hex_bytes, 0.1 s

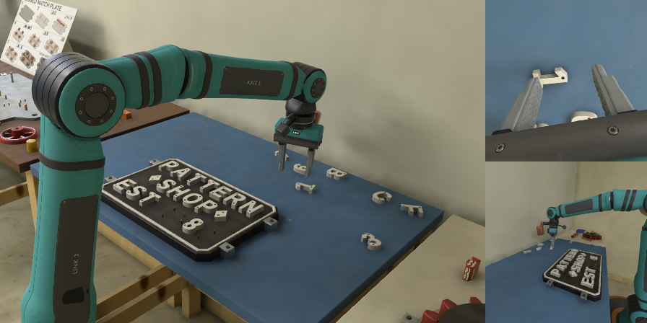R 154 589 1157, -1 100 0, -93 -1 36, 58. Camera 652, 2 44 90, 100 -4 0

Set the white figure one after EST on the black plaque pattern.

7CC7C483B80080384279E
